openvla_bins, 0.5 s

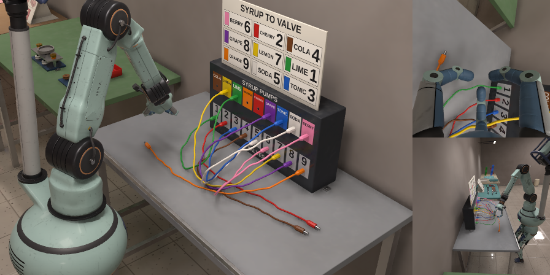R -163 -109 1947, -1 18 98, 85 -51 11, 30, tips 0 -23 132, 20 11 132, -20 12 133. Base. Camera 1101, 0 -85 -52

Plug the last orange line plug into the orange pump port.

100 178 153 93 79 89 53 128 128 128 128 128 128 128 128 128 128 128 128
